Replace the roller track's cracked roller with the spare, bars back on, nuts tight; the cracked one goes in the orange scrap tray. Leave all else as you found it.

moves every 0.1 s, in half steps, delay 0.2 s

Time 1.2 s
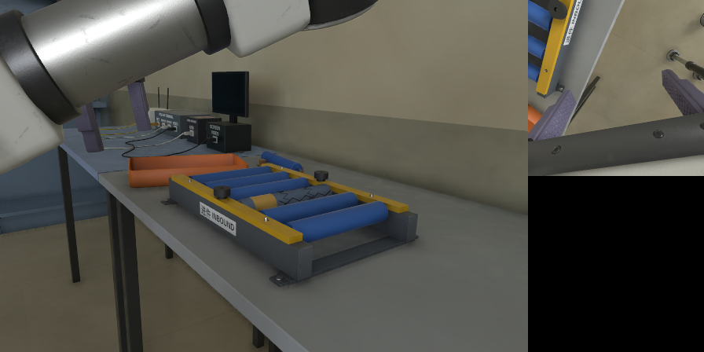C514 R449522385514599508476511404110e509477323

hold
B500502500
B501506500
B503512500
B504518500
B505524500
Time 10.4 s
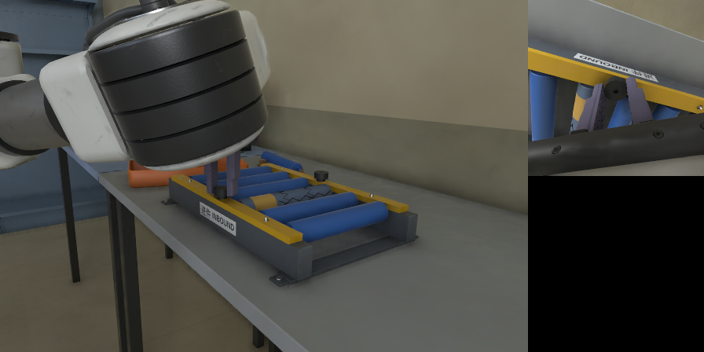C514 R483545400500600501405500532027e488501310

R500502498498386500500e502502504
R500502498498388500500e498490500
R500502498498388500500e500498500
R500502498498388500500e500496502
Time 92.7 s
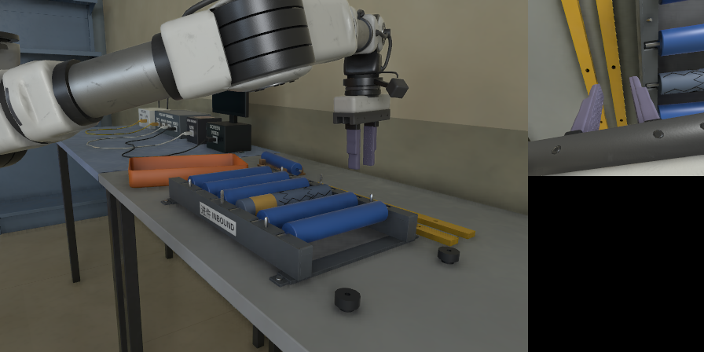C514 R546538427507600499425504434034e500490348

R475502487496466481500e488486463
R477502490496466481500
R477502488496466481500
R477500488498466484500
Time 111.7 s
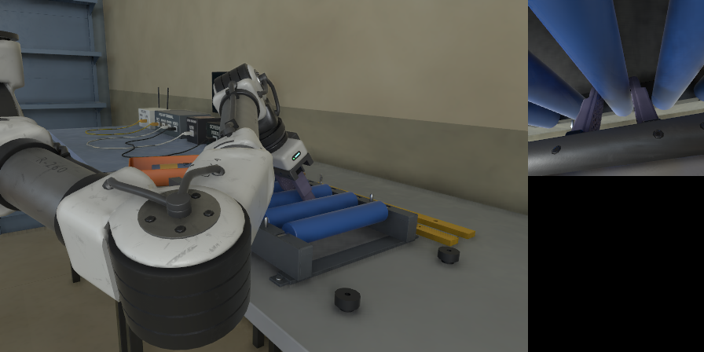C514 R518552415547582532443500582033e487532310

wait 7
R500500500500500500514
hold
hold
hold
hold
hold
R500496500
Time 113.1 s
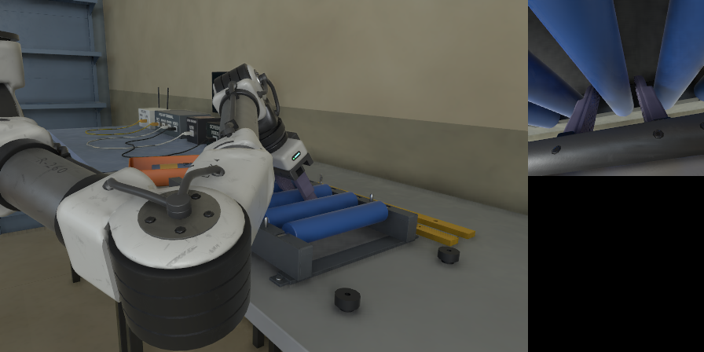C514 R518552415547582532443500582047e487532310

R500482500
R500470500
R500468500500498500500
R500468500498492500500
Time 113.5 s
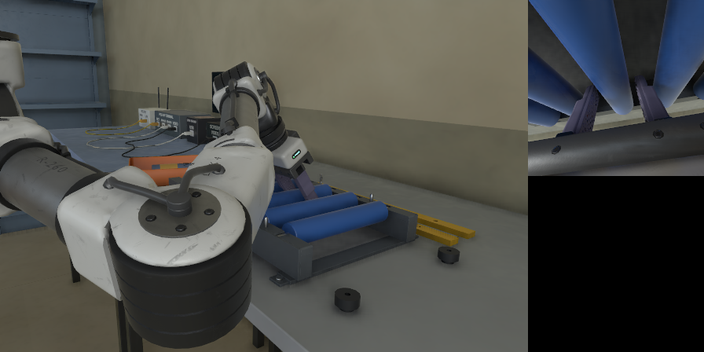C514 R518550415547582532443500582047e487531310

R498466500494484501500
R498464502490476503500
R504464504486470503500
R509468507486466503492e509462507
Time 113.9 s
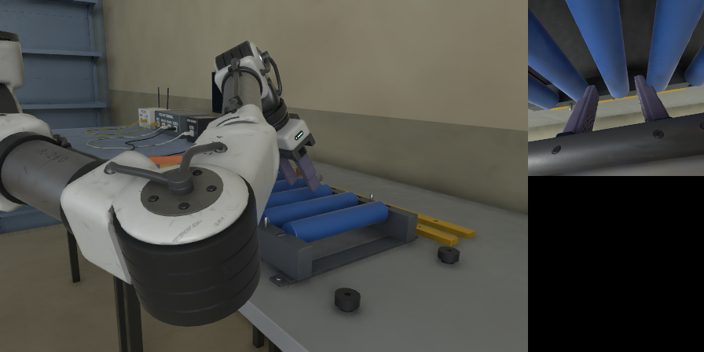C514 R518543415545583533438502578047e488527311

R521478510484464502500e513468515
R531488515483462504500e516476524
R538496520483462504500
R540502520484464502500
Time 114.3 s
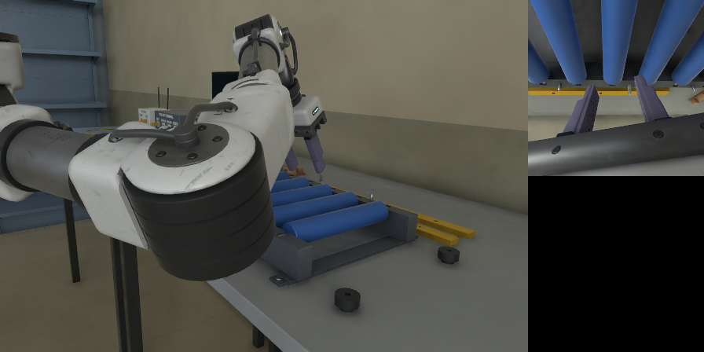C514 R520537416535587534421508561040e491520313

R542502518484464502500
R542502518484464502500
R542502518484464502500
R542502518484464502500
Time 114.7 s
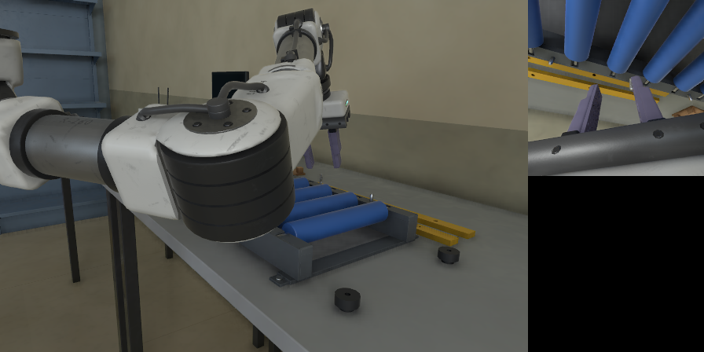C514 R529537421523592531407512536039e495516321

R542502518484464502500
R542502518486464503500
R542500518486464503500
R541502516484464502500
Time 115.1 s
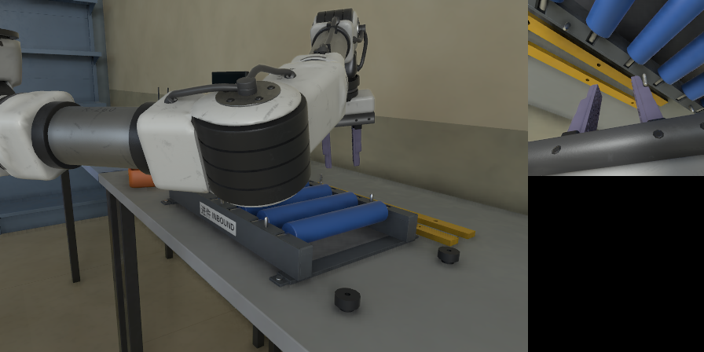C514 R538537425514596525401512508039e499512331

R533512513484464502500
R525522509484464502500
R516532504484464502500e505490535
R506540501484464502500e503498526
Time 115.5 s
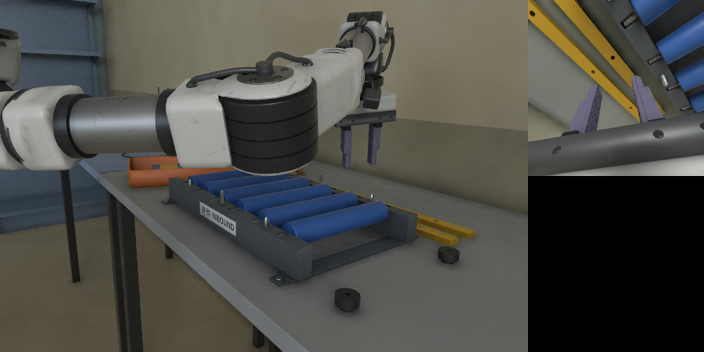C514 R546538428506598517402509480039e502509343

R500544498484466502500
R500544496486468501500
R500536496490476501500
R500524496494484501500
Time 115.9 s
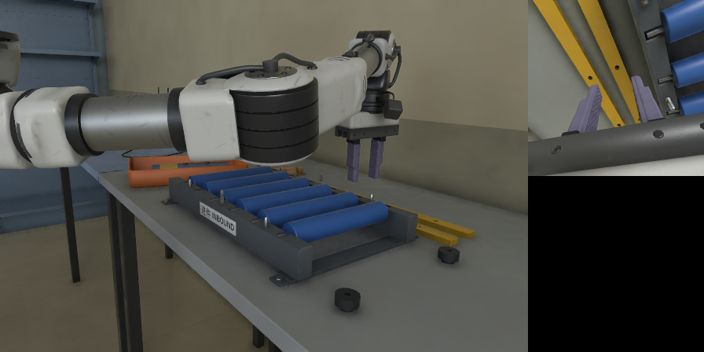C514 R548546428501600506411503455039e503509349

R498512498496492502500
hold
hold
R500500502
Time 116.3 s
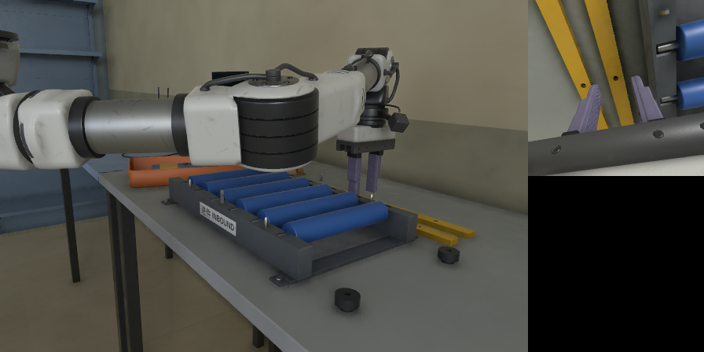C514 R548552428500600500418500443039e503511351

R502510502
R502522500
R500532500
R500534500
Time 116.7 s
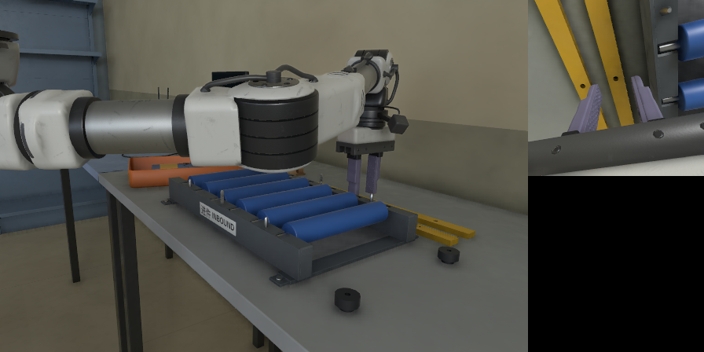C514 R548553428500600500418500443039e503511352

R500530500
R500522500
Re500498496
hold
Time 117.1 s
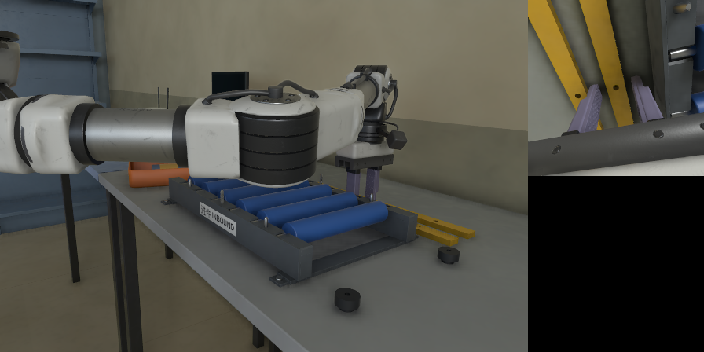C514 R548560428500600500418500443039e503515351

hold
R500500500500500500472
hold
hold
hold
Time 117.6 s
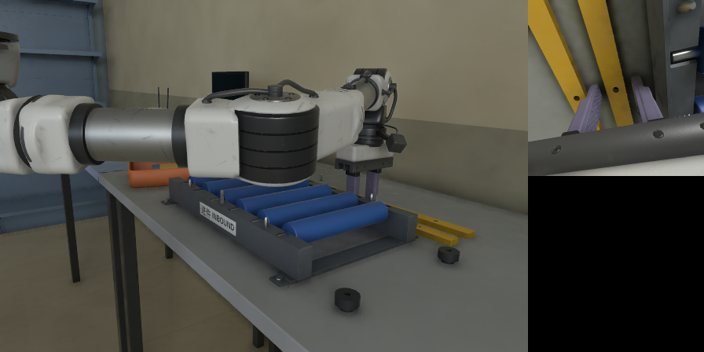C514 R548560428500600500418500443039e503515351

hold
hold
hold
hold
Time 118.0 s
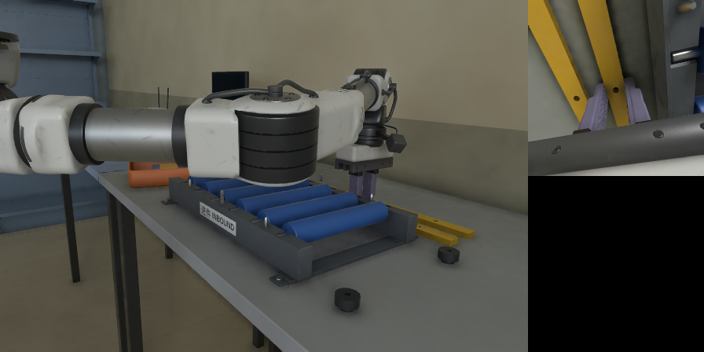C514 R548560428500600500418500443022e503515351

R500484500
R500466500
R500438500
R498420500e499454508
R490416495e494438495
R475424489e490434481
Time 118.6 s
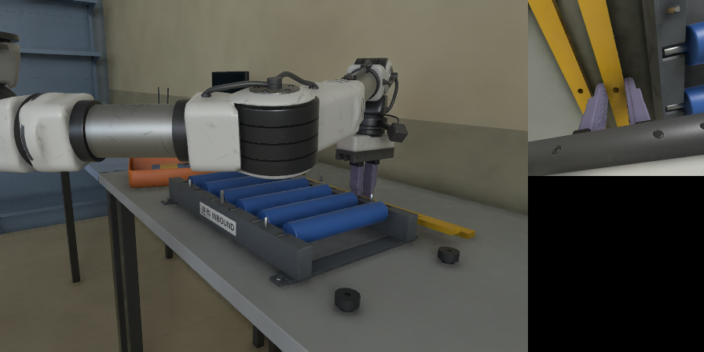C514 R548554428500600500418500443022e503512351

R448446477e485440454
R425468468500500500500e481454434
R410486461e480478424
R404496458e481496428
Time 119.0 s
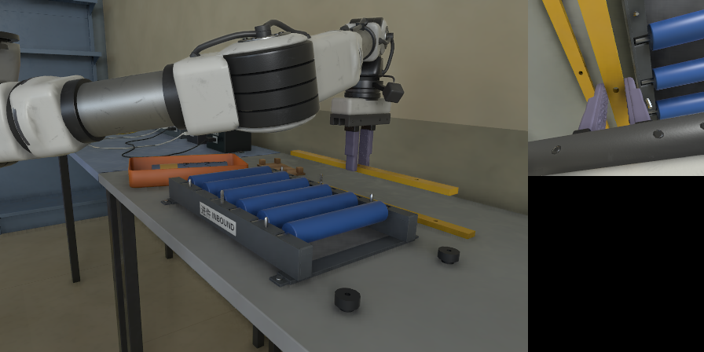C514 R542539426500600500418500443022e502499347

R402500456e479502428
R400500458500498502500e478502435
R400498458e470480437
R402498458e464464438
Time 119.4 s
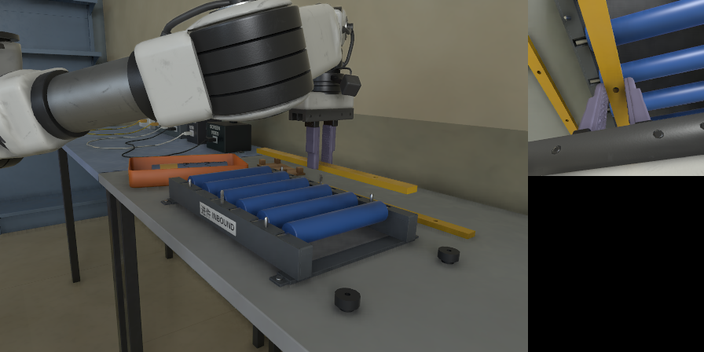C514 R523537417501600500418500443022e497496332

R402498456e464470442
R402500458e467486444
R408504460e473498453
R417510465e476502457
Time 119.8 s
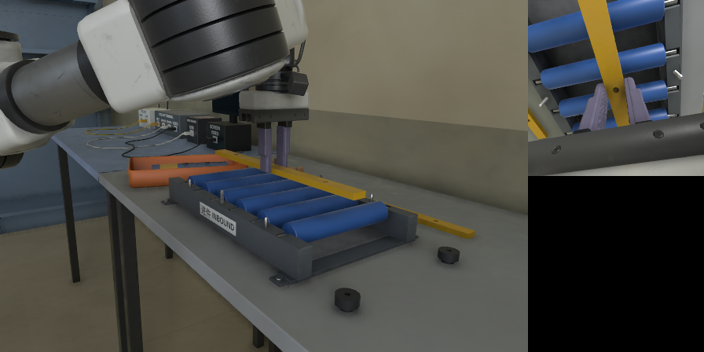C514 R502537408500600500418500443022e490491319

R442518476
R467522487
R486516495
R496506498502500500500
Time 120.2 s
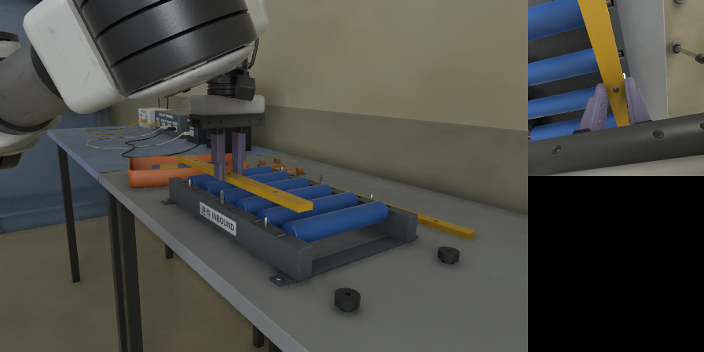C514 R485539400500600499418500443022e485491311

hold
hold
R500498502
R500502502
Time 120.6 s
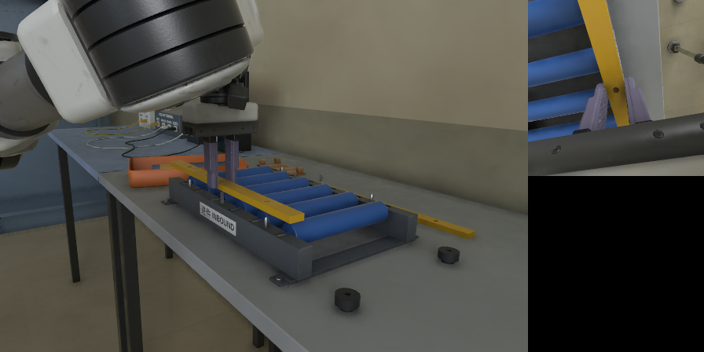C514 R483542399500600500418500443022e485492310

R500506504
R500508502
R500508500
R500510500
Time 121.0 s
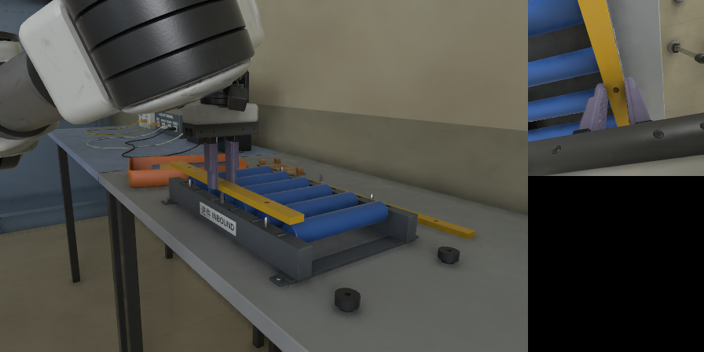C514 R483542400500600500418500443022e485493310

R500510500
R500508500
R500508500
R500508500
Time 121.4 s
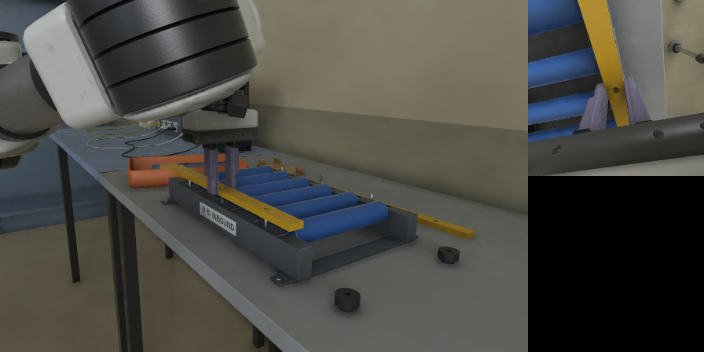C514 R483545400500600500418500443022e486494310

R500510500
R500510500
R500508500
R500508500
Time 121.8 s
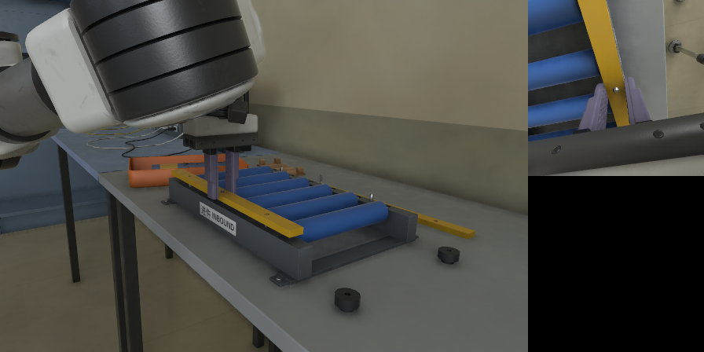C514 R483547400500600500418500443022e486495310

R500508500
hold
R500502500
hold
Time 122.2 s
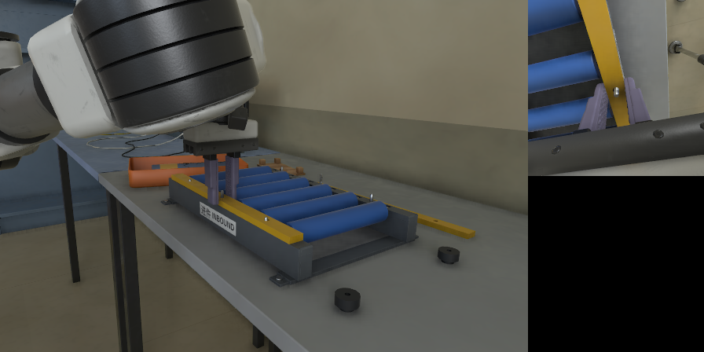C514 R483549400500600500418500443022e486496310

hold
R500498500
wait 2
R500500500
R500502500500500500513
hold
R500500500
hold
R500494500
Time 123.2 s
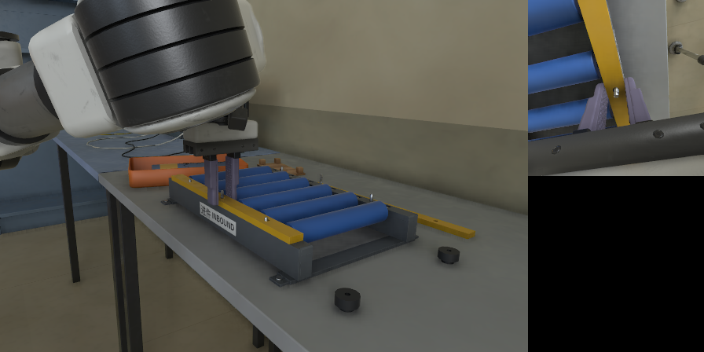C514 R483549400500600500418500443029e486496310

R500478500
R502464502
R504454502
R517456510500500500503
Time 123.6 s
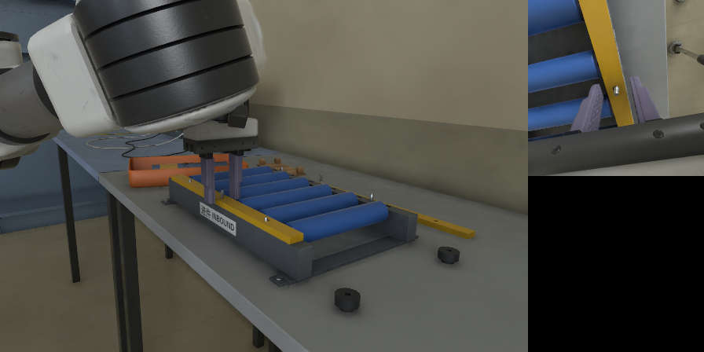C514 R483547400500600500418500443035e486495310

R544466521e510482523
R571480533e518488536
R588492539e525496547
R596498544e529502551
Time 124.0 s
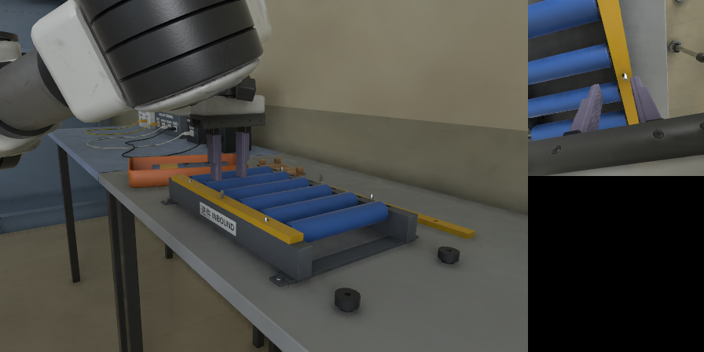C514 R488538402500600500418500443038e487492313

R600500546e529502555
R600502546e528506559
R602502547e528508563
R602502547e525506567
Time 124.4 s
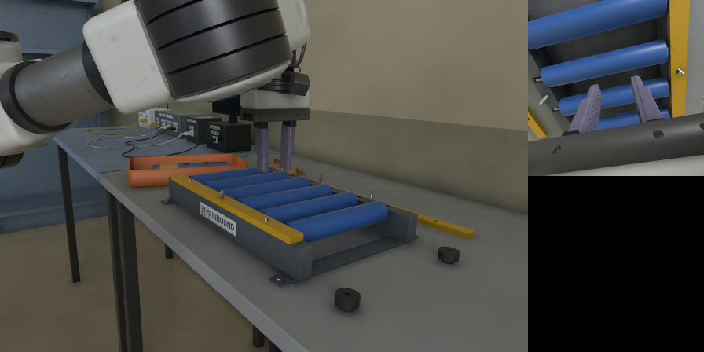C514 R507537411499600500418499443038e493492323

R600502546e523504571
R600500544e521504574
R600500546e518506580
R600504546e515508588
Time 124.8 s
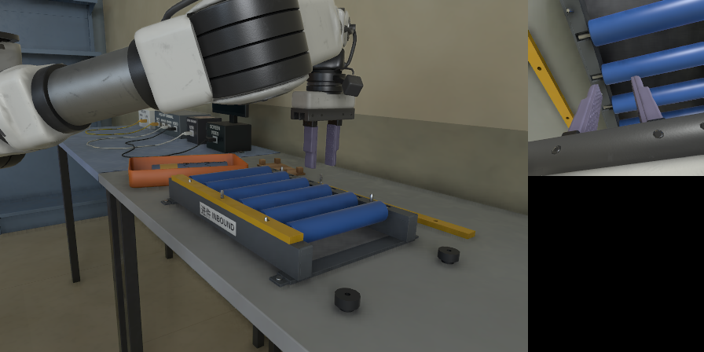C514 R528537421499600500418499442038e498493337

R594512544500498498500e513510592
R583526539e508518581
R561550528e506528559
R538564518e507532535
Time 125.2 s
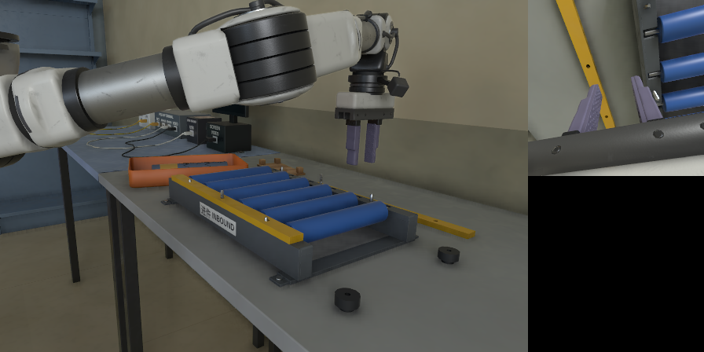C514 R549538431499600500419499442038e502495356

R519560506
R506542503
hold
R500506500
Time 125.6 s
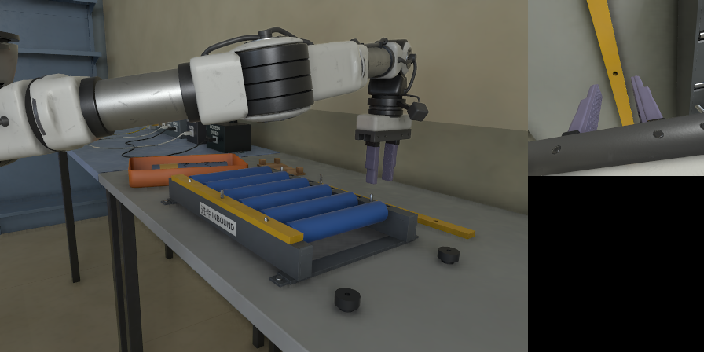C514 R558549435499600500419500442038e503500364

hold
hold
R500510500
R500522500
R500532500
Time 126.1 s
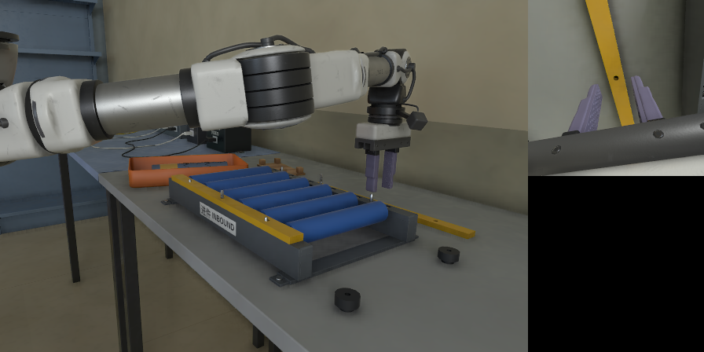C514 R558552435500600500419500442038e503502364

R500534500
R500530500
R500522500
hold
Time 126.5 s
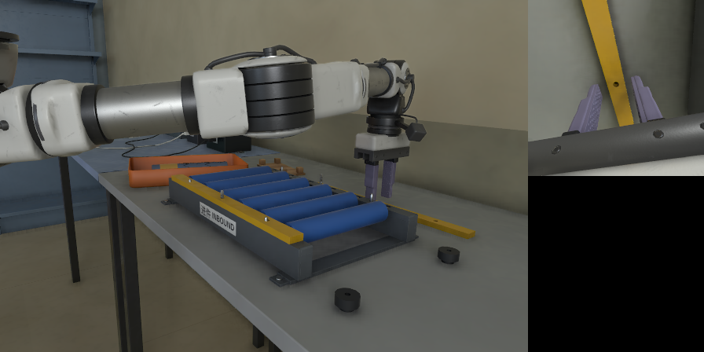C514 R558558435500600500419500442038e503505363

R500504500
hold
R500500502498500500472
hold
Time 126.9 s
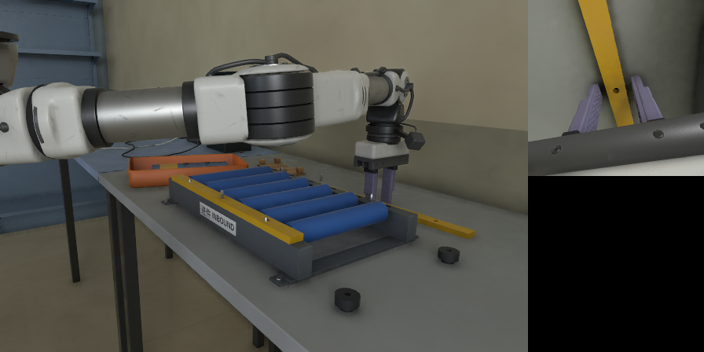C514 R558560435500600500419500442038e504507363

R498500500500500500500
hold
R500500500
hold
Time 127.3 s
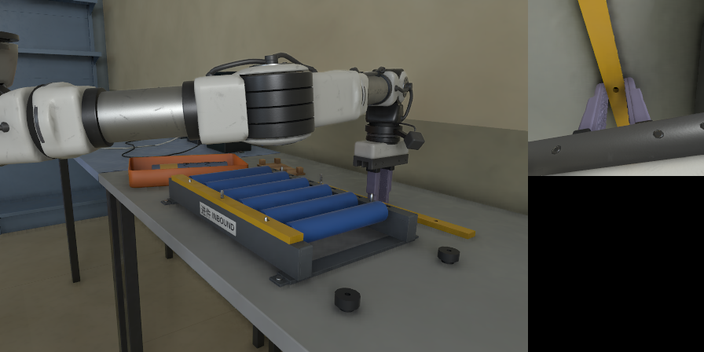C514 R558560435500600500419500442022e504507363

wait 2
R500482500
R500462500e498472504
R500432500
R496410500
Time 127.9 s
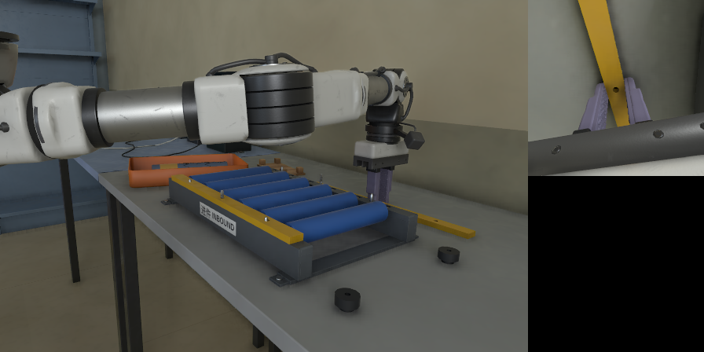C514 R558560435500600500419500442022e504506363

R480412498
R460428496
R431454491500502500500e495468453
R405476488e493478433
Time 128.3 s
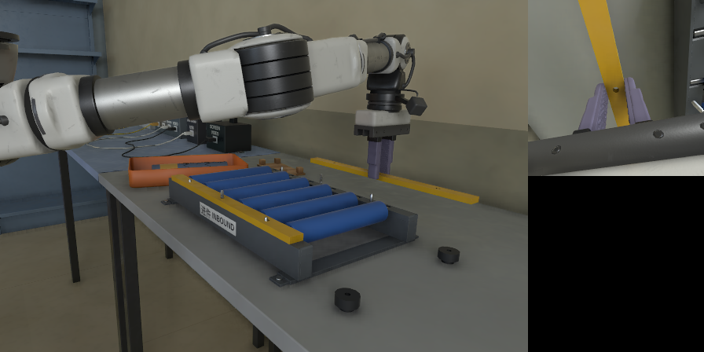C514 R556544435500600500419500442022e502498364

R395494487e495490435
R403508488e495500447
R430520493500502502500e496504463
R458526496
